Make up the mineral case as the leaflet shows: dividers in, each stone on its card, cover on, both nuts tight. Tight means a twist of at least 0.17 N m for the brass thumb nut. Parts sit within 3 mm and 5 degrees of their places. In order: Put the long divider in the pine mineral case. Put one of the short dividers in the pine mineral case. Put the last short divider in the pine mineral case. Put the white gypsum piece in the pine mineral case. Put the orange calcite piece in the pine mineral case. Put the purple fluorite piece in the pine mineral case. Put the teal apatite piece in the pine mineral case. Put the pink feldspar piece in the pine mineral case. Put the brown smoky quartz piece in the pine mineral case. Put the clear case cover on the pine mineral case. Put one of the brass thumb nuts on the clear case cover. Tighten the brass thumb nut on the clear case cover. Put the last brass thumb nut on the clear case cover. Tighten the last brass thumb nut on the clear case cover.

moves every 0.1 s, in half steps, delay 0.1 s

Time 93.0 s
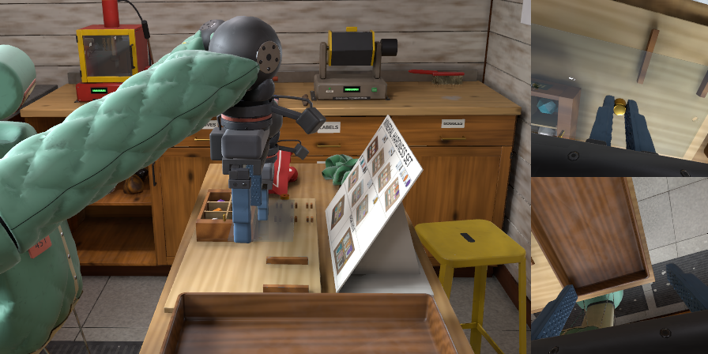C520 R493581430500600500490500400110e400572357 L494631554501600500494500400014e458552676

L453498598e440536588
L452498599e436540587
L452498599e433548585
L453496598501500501500e428550581
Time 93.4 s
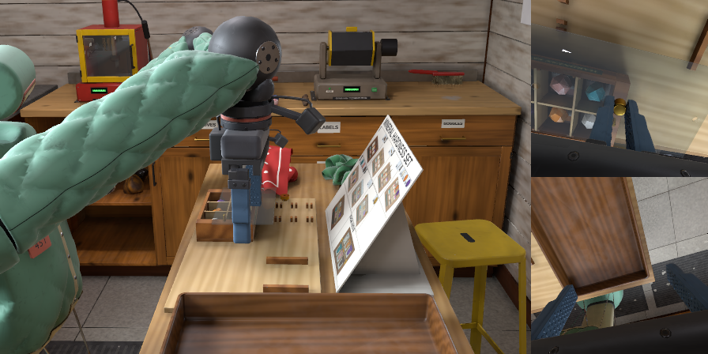C520 R493581430500600500490500400110e400572357 L484631575501600499495499400014e442561697

L457498590e432552573
L463502577e441550560
L476512551
L487520526
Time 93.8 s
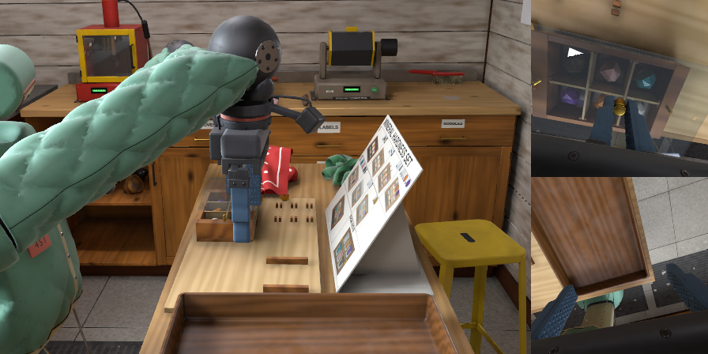C520 R493581430500600500490500400110e400572357 L475631593501600500495500400014e428571711

L495514509
hold
hold
L497496500
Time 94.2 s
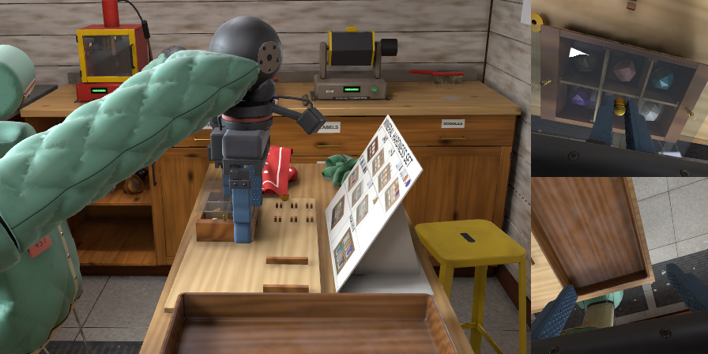C520 R493581430500600500490500400110e401572357 L475634595500600500495500400014e428573712

hold
hold
hold
L499498499
hold
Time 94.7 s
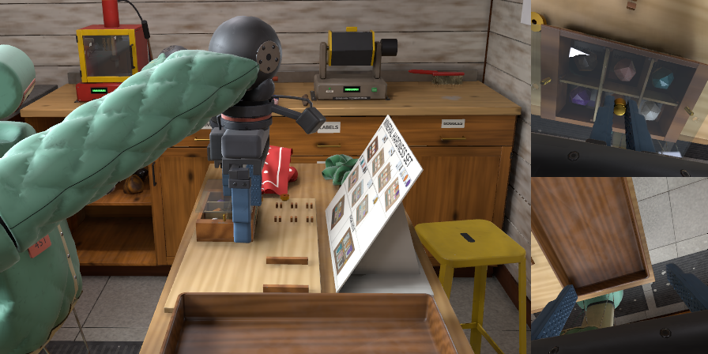C520 R493581430500600500490500400110e401572357 L474634595500600500495500400014e428573712

hold
hold
L497500500
L497502500
L499502501
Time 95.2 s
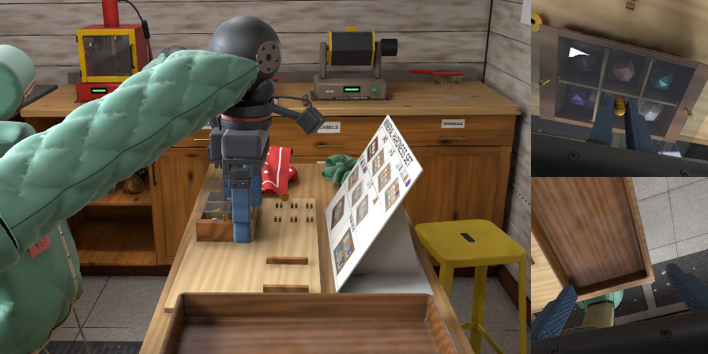C520 R493581430500600500490500400110e400572357 L474635594500600500495500400014e428573711

L499502501
L497502500
L497504500
L499506501
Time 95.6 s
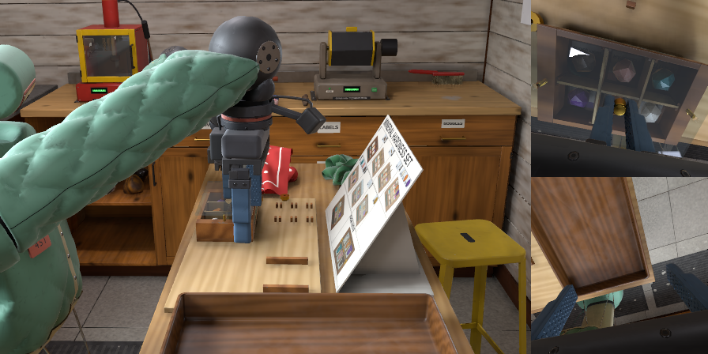C520 R493581430500600500490500400110e400572357 L474636594500600500495500400014e428574711

L499506501
hold
L499498499
hold
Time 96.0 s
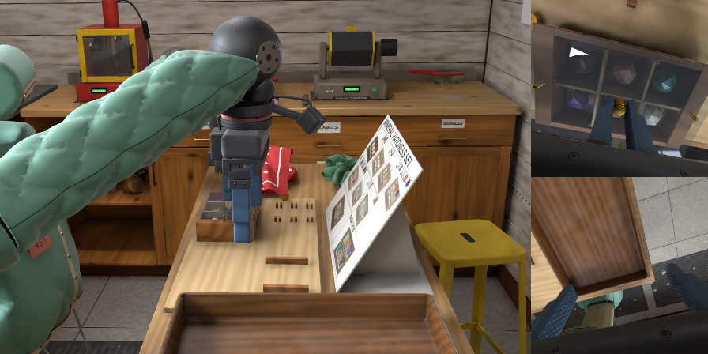C520 R493581430500600500490500400110e400572357 L474638594500600500495500400014e429574712

hold
L499502501
L499508501
L497512500
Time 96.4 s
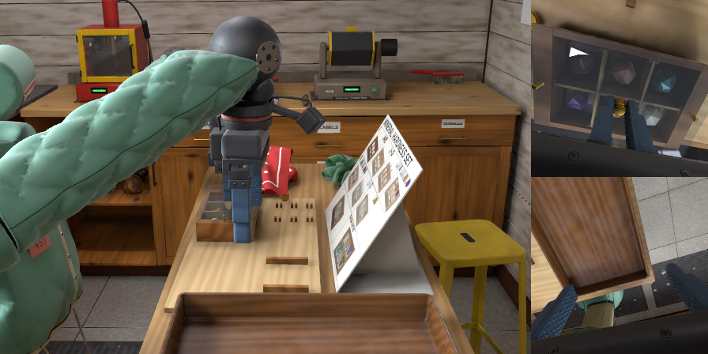C520 R493581430500600500490500400110e400572357 L475638594500600500495500400014e429575712

L497510500
L497504500
hold
hold
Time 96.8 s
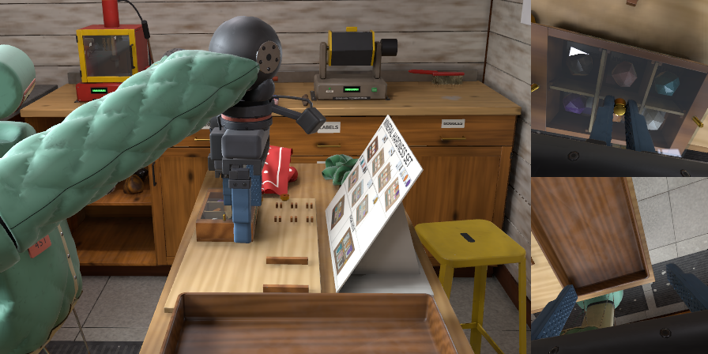C520 R493581430500600500490500400110e400572357 L474640594500600500495500400014e429575712

L499500501500500500511
hold
hold
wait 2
L497498500
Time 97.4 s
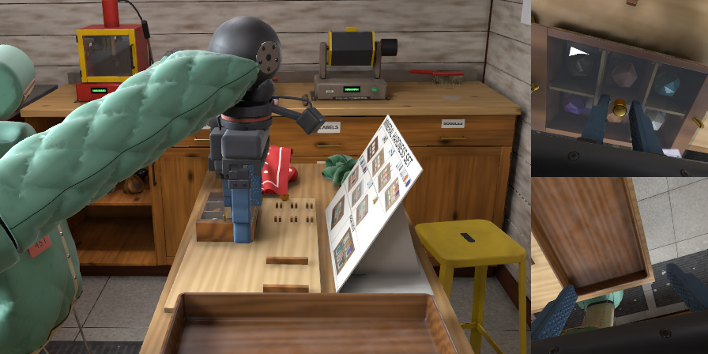C520 R493581430500600500490500400110e401572357 L475641594500600500495500400025e430575712

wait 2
L497480500
L499462504500498500500e496484496
L507446519500486500500e483486504
L518444537500470500500e474500514
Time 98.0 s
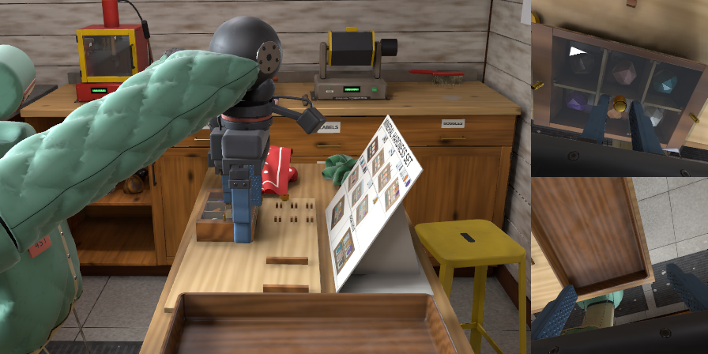C520 R493581430500600500490500400110e401572358 L475636595500600500497500400025e427573712

L529464558500454500500e467518525
L535488572500444500516e468534527
L537498576500438500500e467532525
L538500577500434500500
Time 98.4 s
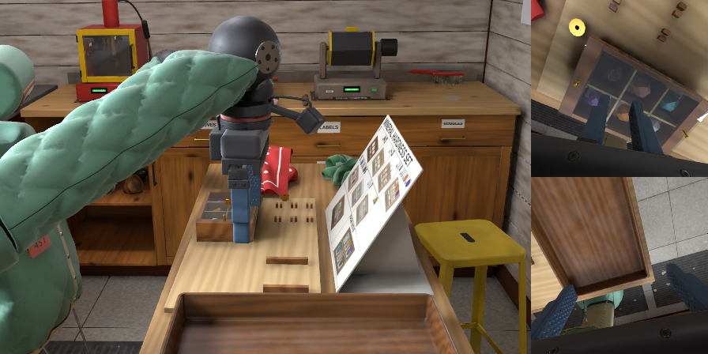C520 R493581430500600500490500400110e401572358 L482629608500600500533500405040e418580718

L537504576500436500500
L535516572501440499500
L529538558503450500500
L519556541503462500500e498544511
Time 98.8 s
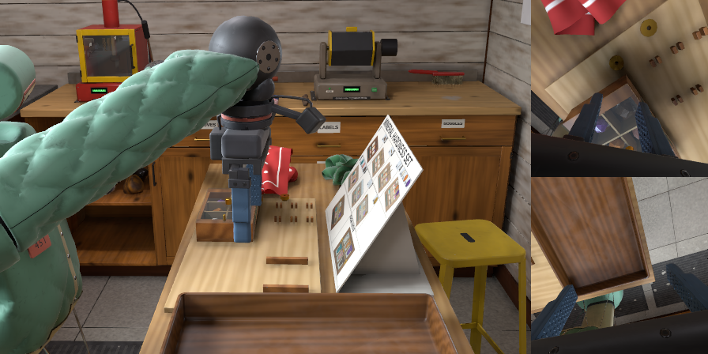C520 R493581430500600500490500400110e400572357 L490632624500600500572500431041e412589723

L510554522501480499500e502534507
L502542507
L497520500
hold
